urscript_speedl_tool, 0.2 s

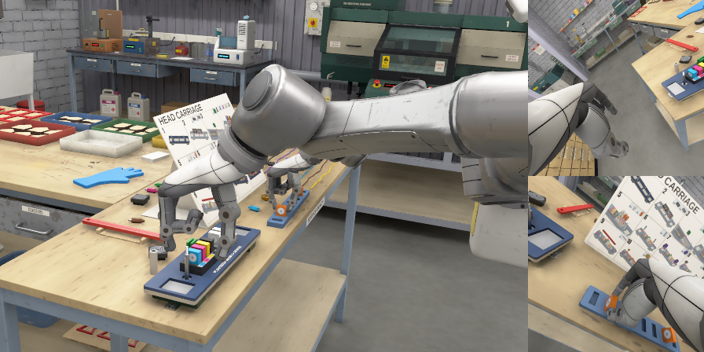R 71 509 1313, 0 100 0, -92 0 39, 10, tips 15 31 134, 17 67 135, 7 47 78, -11 44 69. L -76 322 664, 0 100 0, 97 0 -25, 37, tips 13 -14 134, 16 -88 136, 7 -47 80, -11 -43 71. Base. Camera 551, 2 31 95, 100 -5 0

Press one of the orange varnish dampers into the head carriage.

speedl(in_tool([0.000, 0.000, 0.000, 0.00, 0.00, 0.00]), a=5) # right
rq_move(255) # right
set_thumb([0.000, 0.009, -0.001]) # right
set_index([-0.001, -0.008, -0.002]) # right
set_middle([0.000, 0.001, -0.008]) # right
set_ring([0.000, 0.000, -0.013]) # right
speedl(in_tool([0.000, 0.000, 0.000, 0.00, 0.00, 0.00]), a=5) # left
rq_move(163) # left
set_thumb([0.000, 0.000, 0.000]) # left
set_index([0.000, 0.000, 0.000]) # left
set_middle([0.000, 0.000, 0.000]) # left
set_ring([0.000, 0.000, 0.000]) # left
set_base([0.000, 0.000, 0.00])
